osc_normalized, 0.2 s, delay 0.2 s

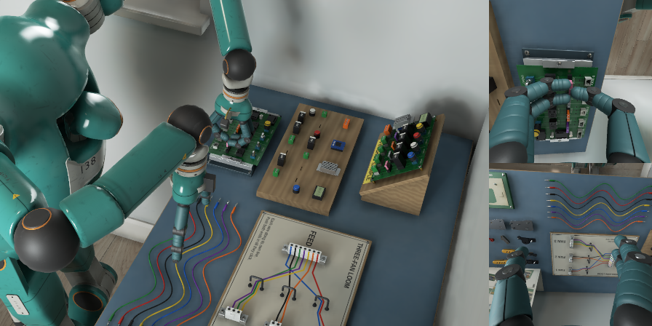R 401 -179 261, 0 0 -100, 0 100 0, 126, tips 0 -75 146, 12 74 147, -12 74 147. L 358 299 50, -7 1 -100, -99 9 7, 0, tips 0 9 130, 12 -8 130, -12 -7 131. Base. Camera 691 -1154 1357, -14 72 -68, 97 24 5

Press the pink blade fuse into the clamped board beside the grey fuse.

[0.000, 0.000, 0.000, 0.000, 0.000, 0.000, -1.00, 0.000, 0.000, 0.000, 0.000, 0.000, 0.000, 0.000, 0.000, 0.000, -0.003, -0.003, -0.016, -0.002, 0.010, 0.013, 1.00, 0.000, 0.000, 0.000, 0.000, 0.000, 0.000, 0.000, 0.000, 0.000, 0.000, 0.000, 0.000]
